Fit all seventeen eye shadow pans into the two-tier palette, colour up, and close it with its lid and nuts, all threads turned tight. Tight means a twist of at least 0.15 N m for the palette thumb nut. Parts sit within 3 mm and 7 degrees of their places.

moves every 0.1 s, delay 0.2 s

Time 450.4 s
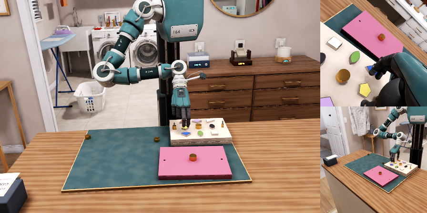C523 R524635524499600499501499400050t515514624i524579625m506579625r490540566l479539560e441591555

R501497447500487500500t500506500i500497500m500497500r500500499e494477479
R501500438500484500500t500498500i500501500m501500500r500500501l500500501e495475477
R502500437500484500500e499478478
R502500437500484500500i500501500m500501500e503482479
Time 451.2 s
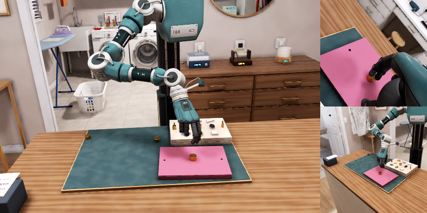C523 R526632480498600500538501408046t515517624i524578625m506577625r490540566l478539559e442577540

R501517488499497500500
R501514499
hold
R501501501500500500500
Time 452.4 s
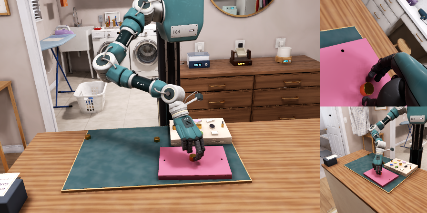C523 R526641469499600500547500411037t515521624i524573625m506573625r490540566l478539559e447577536

Rt500504500i500495500m500495500
Rt500504500i500495500m500495500
Rt500505500i500495500m500495500
Rt500505500i500495500m500495500
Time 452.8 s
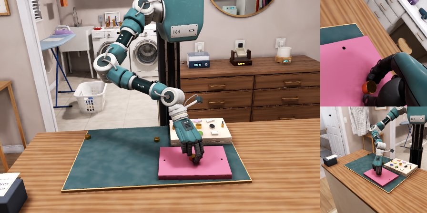C523 R526643469499600500546500411027t515525625i524567625m506568625r490540566l478539559e448578537

R501501501t499500500i500499500m500495500
Rm500498500
Rt500510497i499495498m500498498r500500499l500500499
Rt502519494i499491497m500495497r500500497l501500497
Rt502518495
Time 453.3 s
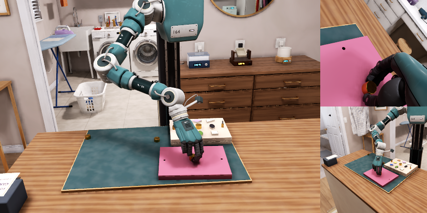C523 R526643469499600500546500411021t515526625i524564626m506562625r490540566l478539559e448578537

R501500501r500500497
R501499501m500494498r500500497l501501497
R501498501i498491498
R501496501r500500497
R501494501t502517495m499493497r500500497l500500498
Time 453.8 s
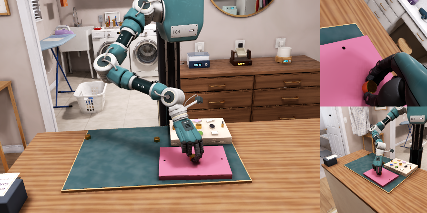C523 R526643469499600500546500411018t515529624i524563625m506562625r490540562l479539556e448578537

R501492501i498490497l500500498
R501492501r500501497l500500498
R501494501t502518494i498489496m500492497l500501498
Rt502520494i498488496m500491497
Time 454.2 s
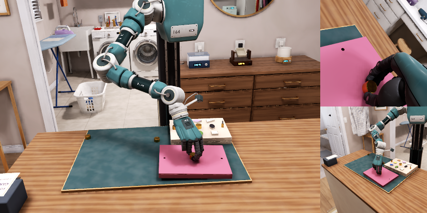C523 R526641469499600500546500411018t515530624i524563626m506562625r490540559l479540553e448578537

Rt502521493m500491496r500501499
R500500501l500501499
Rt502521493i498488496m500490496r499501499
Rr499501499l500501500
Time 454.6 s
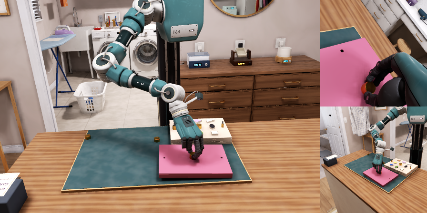C523 R526640469499600500546500411016t515530624i524562625m506562625r490541557l479541551e447577536

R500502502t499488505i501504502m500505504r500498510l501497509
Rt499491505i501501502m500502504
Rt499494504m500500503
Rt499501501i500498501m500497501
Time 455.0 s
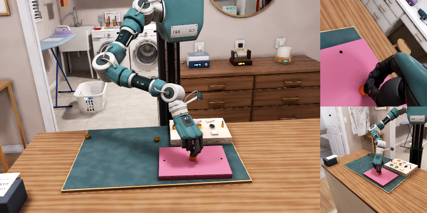C523 R526640469499600500546500411000t516544620i523555624m506554622r490541558l478541552e447577536

R501501501t500501500i500500501m500501500
R501500501t500492500i500509500m500510500
Rt500485500i500517500m500516500
R501499501t500482500i500521499m500518500
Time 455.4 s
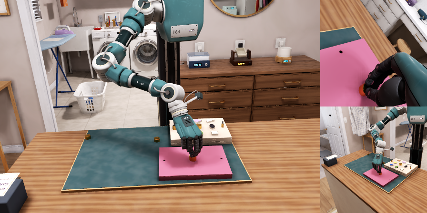C523 R526640469499600499546500411001t515538624i524555625m506554625r490540566l479539560e447577536

Ri500513500
Ri500505500m500506500
hold
Ri500499500
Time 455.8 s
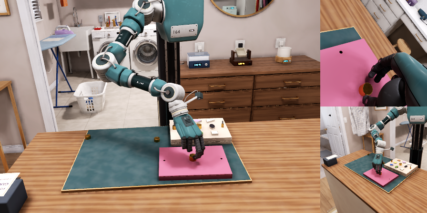C523 R526639469499600500546500411038t515521624i524575625m506573625r490540566l479539560e447577536

R500501501
R500503501
R501506502
R501508502
R501509501
